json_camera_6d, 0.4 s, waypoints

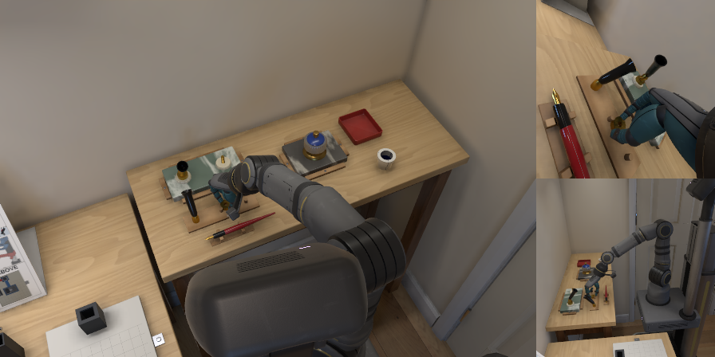R -97 54 1114, 2 60 80, -76 -51 40, 11, tips 13 21 105, 13 53 105, 5 37 60. Base. Camera 941, -2 -60 -80
{"arm": {"position": [-0.097, 0.054, 1.114], "rotation": [-0.652, 0.617, -0.441, -0.758, -0.512, 0.403], "gripper": 0.011, "thumb": [0.013, 0.021, 0.105], "index": [0.013, 0.053, 0.105], "middle": [0.005, 0.037, 0.060]}, "base": [0.000, 0.000, 0.000]}

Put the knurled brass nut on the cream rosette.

{"arm": {"position": [-0.097, 0.047, 1.105], "rotation": [-0.601, 0.650, -0.466, -0.799, -0.471, 0.374], "gripper": 0.000, "thumb": [0.013, 0.030, 0.103], "index": [0.014, 0.046, 0.103], "middle": [0.005, 0.037, 0.056]}, "base": [-0.001, 0.000, 0.000]}
